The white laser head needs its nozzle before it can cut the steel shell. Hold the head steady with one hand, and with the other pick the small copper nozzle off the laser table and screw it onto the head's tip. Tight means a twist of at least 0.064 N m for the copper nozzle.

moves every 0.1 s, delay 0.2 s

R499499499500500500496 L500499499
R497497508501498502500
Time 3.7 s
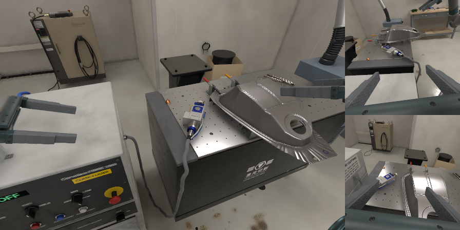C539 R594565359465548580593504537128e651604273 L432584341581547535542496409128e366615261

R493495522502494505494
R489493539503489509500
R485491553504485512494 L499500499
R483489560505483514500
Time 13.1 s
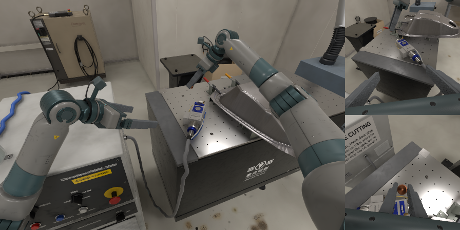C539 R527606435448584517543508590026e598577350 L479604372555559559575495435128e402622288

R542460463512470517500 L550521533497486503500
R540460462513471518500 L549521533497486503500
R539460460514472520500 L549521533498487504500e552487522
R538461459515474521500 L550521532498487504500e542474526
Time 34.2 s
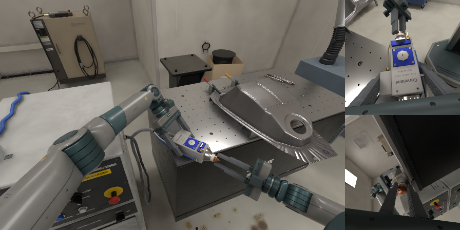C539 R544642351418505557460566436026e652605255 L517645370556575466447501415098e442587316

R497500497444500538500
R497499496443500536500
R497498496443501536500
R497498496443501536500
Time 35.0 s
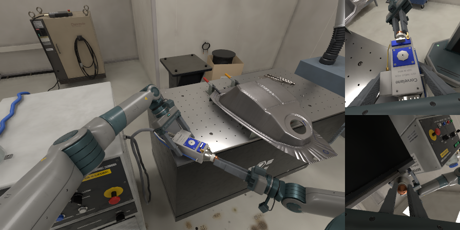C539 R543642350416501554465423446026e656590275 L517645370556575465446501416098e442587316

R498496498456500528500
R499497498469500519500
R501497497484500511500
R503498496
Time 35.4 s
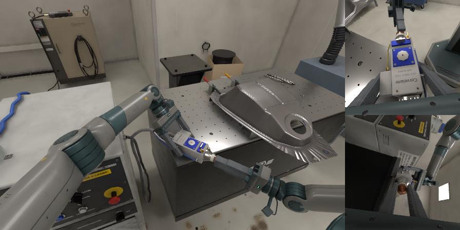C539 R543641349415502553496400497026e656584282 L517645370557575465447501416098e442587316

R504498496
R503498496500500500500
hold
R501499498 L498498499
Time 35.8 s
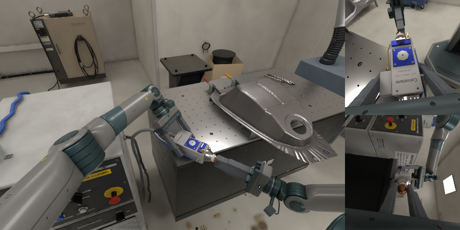C539 R543640349415502553500400503026e656582283 L518645369557574465447501415098e443587316

hold
hold
R501499498501500500512
hold
hold
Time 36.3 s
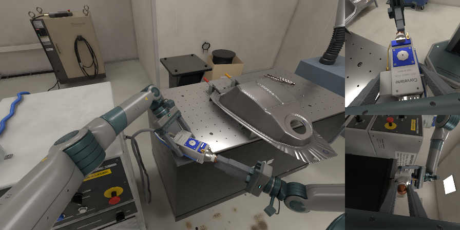C539 R543640349415502553500400504038e656582283 L518645369557574465447501415098e443587316

hold
R499498499503500498500 L499498499
R500498502519500488500
R501499505537499477500
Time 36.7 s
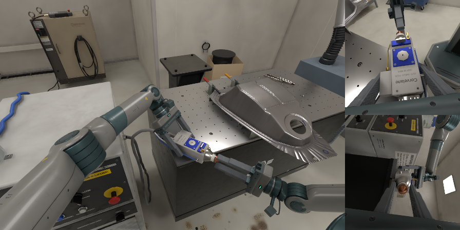C539 R544640349415501553500400503038e656582283 L517645369557574464447500415098e443587316

R501499504551499468500
R501499503556499465500
R500499500558499465500
R499498499558499465500 L498498499
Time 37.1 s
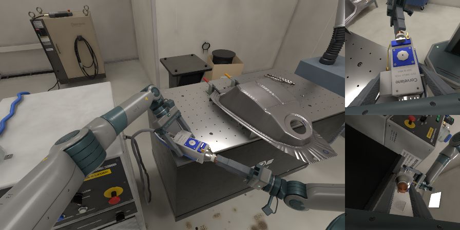C539 R544640350415502553470416455038e656584279 L517645369557574464447500415098e443587316

R499498499558499464500
R499499499558500464500
R500499499558500464500
R500499499558500464500
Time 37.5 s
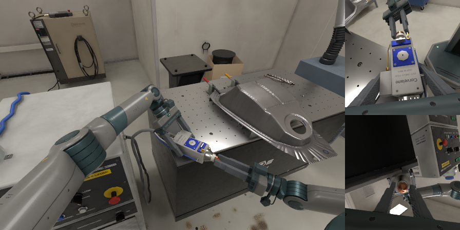C539 R544640350415501553448480417038e656592270 L517645369557574464447500415098e443587316

R500499500557499464500
R499499500557499464500
R499499500557499465500
R499499499558499465500
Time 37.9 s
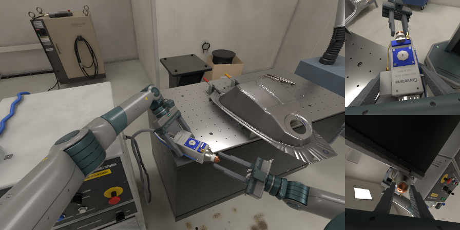C539 R544640351415502553457556429038e654600260 L517645369557574464447500415098e443587316

R499498499558499465500
R499499499558499464500
R499499500557500464500
R499499499557500465500e488521483
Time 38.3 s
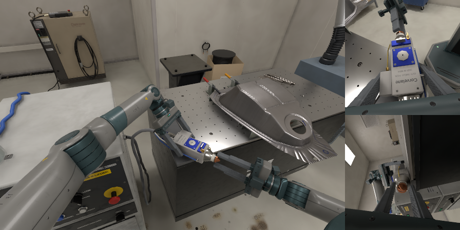C539 R544640351415501553492599485038e650609253 L517645369557574464447500415098e443587316

R499498499557499465500
R499498499558499464500
R499499499558499464500
R499499499554499466462
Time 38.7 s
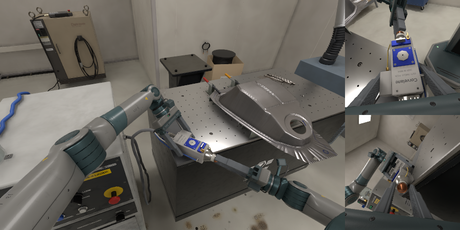C539 R543640351415502553532581549038e646615247 L517644369557574464447500415098e443587316

R499499499538499476500
hold
R500499499507500496500
hold
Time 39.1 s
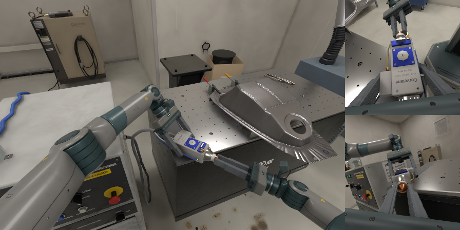C539 R543640351415502553550535579026e641621242 L517644370557574465447500415098e443587316

hold
hold
R500499499481501512500
R500499499463501523500
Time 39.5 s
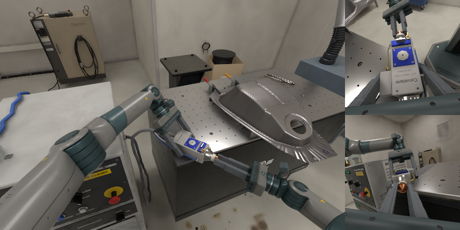C539 R543640351415501553550533580026e641622242 L517644370557574465447500415098e443587316

R500499499448501532500
R499499499444501534500
R499499499443501535500
R499499499443500535500
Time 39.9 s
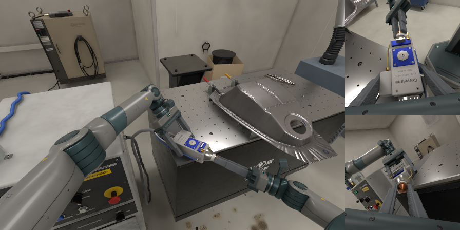C539 R543640351415501553533580550026e645616246 L517644370557574465447500415098e443587316

R499499499444500535500
R499499499444500535500
R499499499444501535500
R499500499443501535500
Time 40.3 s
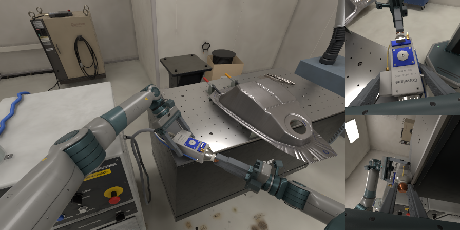C539 R543640351415501553493599487026e650609253 L517644370557574465447500415098e443587316

R499500499443501535500e511475527
R499500499443500535500
R500499499444500535500
R500499499444500534500
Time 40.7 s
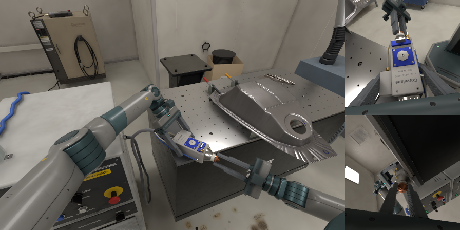C539 R543640351416501554457559431026e653602260 L517644370557575465447501415098e443587316

R499499499444500534500
R499499498443500534500
R499500498443500535500
R499499498443500535500
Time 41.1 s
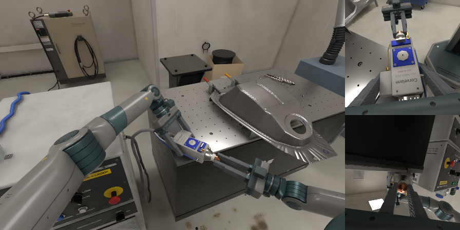C539 R543640351416501554447485417026e655593269 L517644370557575465447501415098e443587316

R499499499444500535500
R500499499444500535500
R500499499444500535500
R500499499443500535500
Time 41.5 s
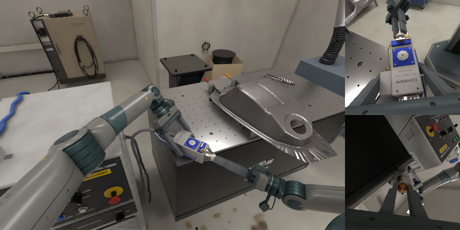C539 R543640351416501554468419451026e656586279 L517644369557575465447501415098e443587316

R499499499443500535500
R499499498443501535500
R499499498443501535500
R499499498443501535500
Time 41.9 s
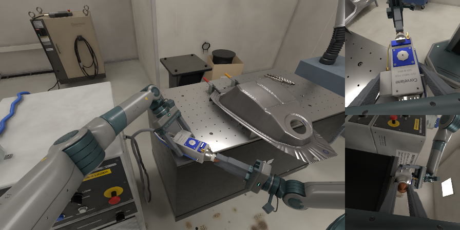C539 R543640351415502553507401514026e655581285 L517644370557575465447501415098e443587316

R500499498443501536500
R500499499445501534500
R500499499456501528500
R499499498469500520500
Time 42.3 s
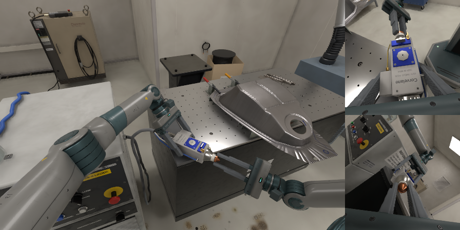C539 R543640351415502553542441569027e655580287 L517644369557574465447501415098e443587316

R499498498483500511500 L499498498
hold
hold
hold
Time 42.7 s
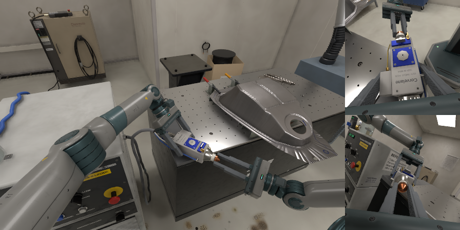C539 R543640351415501553550470581026e654579288 L517644369557574465447500415098e443587316

hold
R499499498499500500516
hold
hold
hold
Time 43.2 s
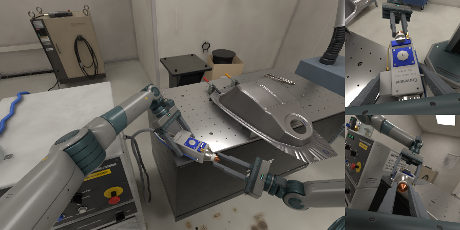C539 R543640351415502553550471581042e655579288 L517644369557574465447500415098e443587316

R506498496500500500514
R516498489
R524496481501500497530
R525492475502501491500
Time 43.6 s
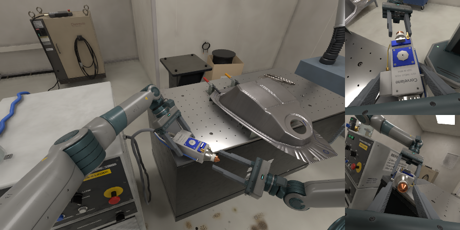C539 R545640350415502553550471581056e655577289 L517644369557574465447500415098e443587316

R521488474504502486530 L499498499500498500500
R516485474505503482500 L501497502500495500500
R512486477504503483514 L503496507500490500500
R509488481503502485500 L506496513500484500500
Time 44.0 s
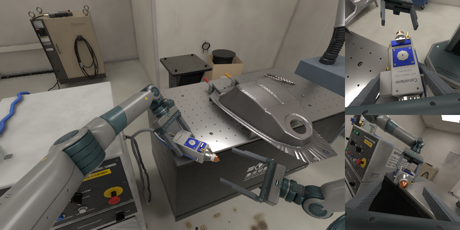C539 R553637342417511555548462579115e653557298 L517644370557574466448500414098e442587316

R506492488502501490500 L507496517500480500500
R503495493 L507496518500478500500
L507497519499478500500
L507497519499478500500
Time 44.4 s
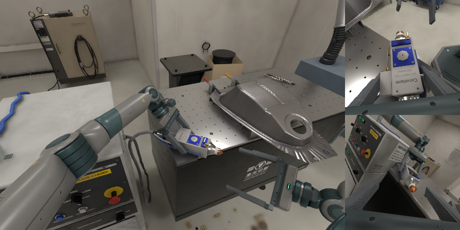C539 R556634337421522557543453577128e649545303 L520644375563575479468501405098e435590314

L507497519499479499500
L506497519499479499500
L505497519499479499500
L505497519500478499500
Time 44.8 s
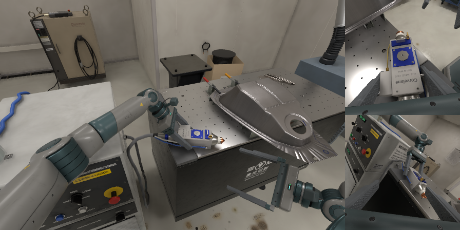C539 R556634337421521557543453577128e649545304 L523644382566575496493501400098e430592314

L505497518500478499500
L505498518500478499500
L506498519500479499500
L506498519500479499500
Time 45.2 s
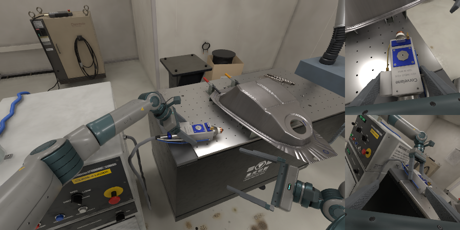C539 R556634337421521557543453577128e649545304 L525644389565575514521500402098e427593313

L505498519501479500500
L505498518501479500500
L505498517501479500500
L505498517501478500500
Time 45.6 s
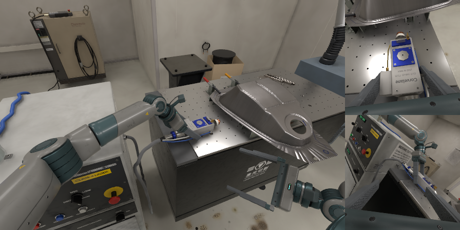C539 R556634337421521557543453577128e649545304 L526644396559575530545500411098e428591314

L505498518501478500500
L504498518501478500500
L504498518501479500500
L504497517501479500500
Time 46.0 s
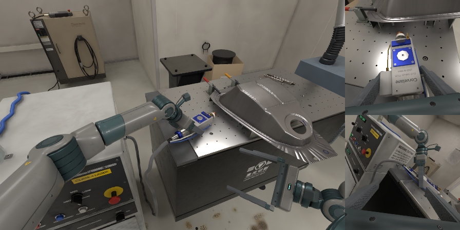C539 R556634337421521557543453577128e649545304 L528644402549575544567500426098e432589315

L503497517501478500500
L503497517501478500500
L503497516501479500500
L503497514501481500500
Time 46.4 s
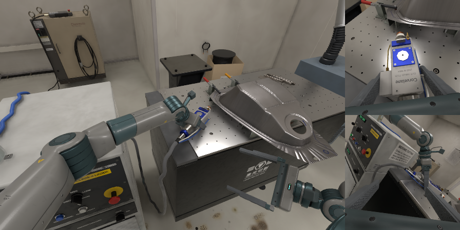C539 R556634337421521557543453577128e649545303 L529644409536575556584500446098e440589315

L503498511501484500500
L502498508501487500500
L501498505501491500500
hold
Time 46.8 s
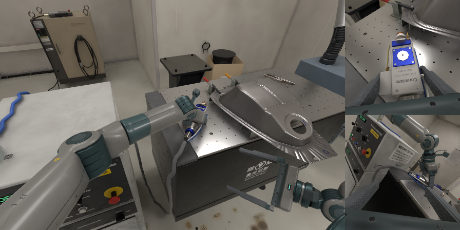C539 R556634337421521557543453577128e649545304 L530644413525575562593500463098e449588315

hold
hold
hold
hold
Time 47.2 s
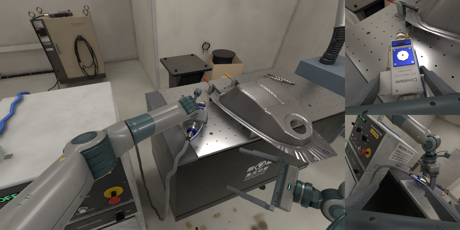C539 R556634337421521557543453577128e649545304 L530644414523575563594500466098e451588315

hold
hold
hold
hold
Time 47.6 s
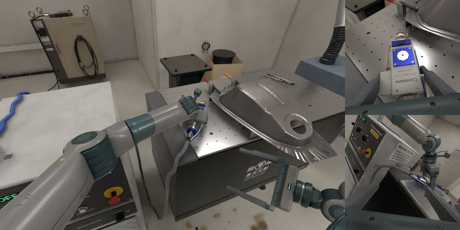C539 R556634337421521557543453577128e649545304 L530644414523574563594500466098e451588315

hold
hold
hold
hold
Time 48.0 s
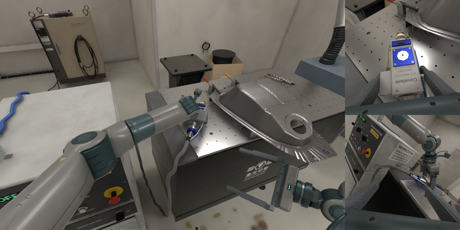C539 R556634337421521557543453577128e649545304 L530644414523574563594500466098e451588315

hold
hold
hold
hold
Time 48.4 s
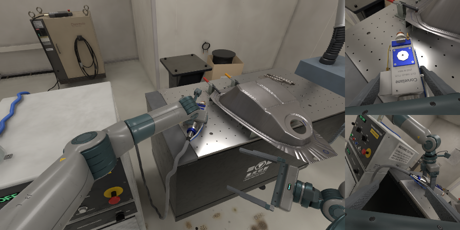C539 R556634337421521557543453577128e649545304 L530644414523574563594500466098e451588315

hold
hold
hold
hold
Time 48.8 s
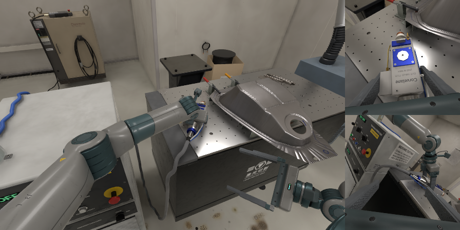C539 R556634337421521557543453577128e649545304 L530644414523574563594500466098e451588315

hold
hold
hold
L500499499500498500530
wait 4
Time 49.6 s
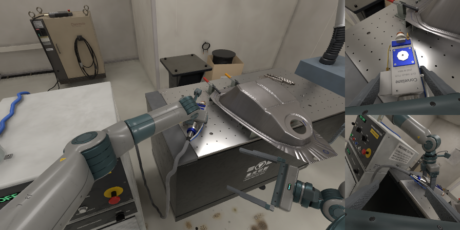C539 R556634337421521557543453577128e649545304 L530644414523575563594500466098e451588315

hold
hold
hold
L497491495
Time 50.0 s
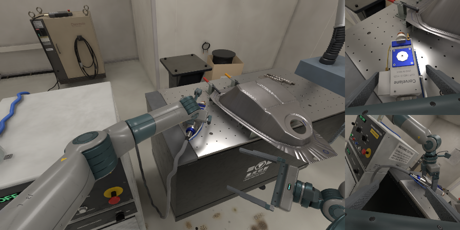C539 R556634337421521557543453577128e649545304 L531644414522575563594500467128e451588315

L495478489
L492463482
L490451475
L489443470
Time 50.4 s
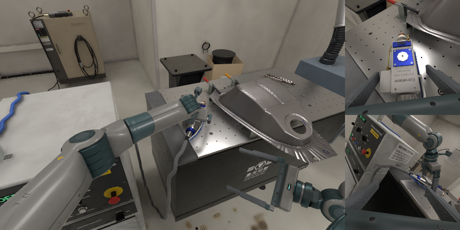C539 R555634337421521557543453577128e649545303 L529639411522574563595500468128e447586316

L488441468
L489447470
L491457475
L494471482
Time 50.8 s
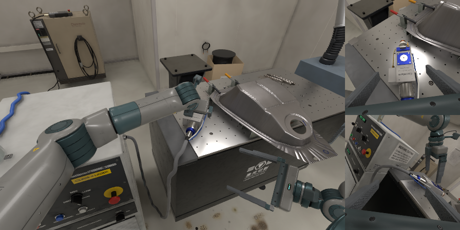C539 R556634337421521557543453577128e649545304 L526620402522574564595500468128e437578318

L496484490
L498494495
hold
hold
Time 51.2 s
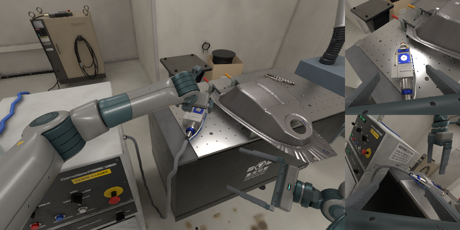C539 R556634337421521557543453577128e649545304 L524613398522574563595500468128e434574318

hold
hold
hold
hold
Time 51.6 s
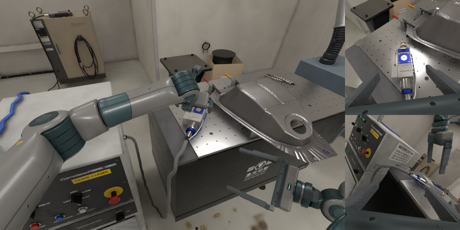C539 R556634337421521557543453577128e649545304 L524613398522575563595500468128e434574318

hold
hold
hold
hold
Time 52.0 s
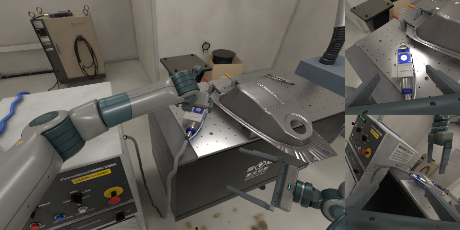C539 R556634337421521557543453577128e649545304 L524613398522575563595500468128e434574318

done
